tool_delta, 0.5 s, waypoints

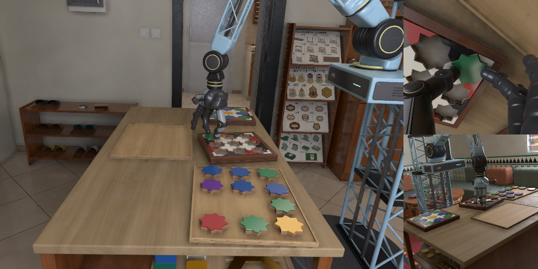R 59 415 1173, 0 100 0, -56 0 83, 34, tips 0 -30 175, 30 95 176, 0 28 178, -30 95 176. Base. Camera 466, 1 34 94, 100 -4 0

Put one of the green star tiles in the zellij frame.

R500500503500500500485t500507497i500514492m500488495r500514492
